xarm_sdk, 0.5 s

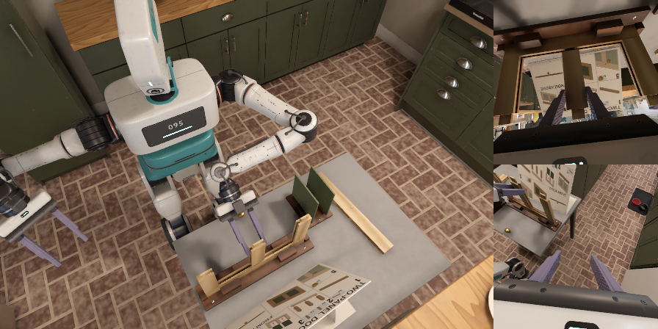R 372 -394 352, 49 24 -84, 42 -91 -2, 74. L 549 75 204, 84 4 -54, -4 100 0, 49. Base. Camera 848 -90 1171, -50 24 -83, 46 89 -2
right.set_servo_cartesian([371.9, -394.2, 352.1, -178.6, -33.0, 24.0])
right.set_gripper_position(495)
left.set_servo_cartesian([548.8, 75.3, 203.6, 179.9, 57.0, -177.5])
left.set_gripper_position(328)
base.move(0.0, 0.0, 0.0)

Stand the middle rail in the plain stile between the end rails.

right.set_servo_cartesian([371.8, -394.2, 352.1, -178.7, -33.0, 24.0])
left.set_servo_cartesian([548.7, 75.4, 193.8, 179.8, 57.0, -177.6])
left.set_gripper_position(259)
base.move(-0.2, -0.1, 0.0)
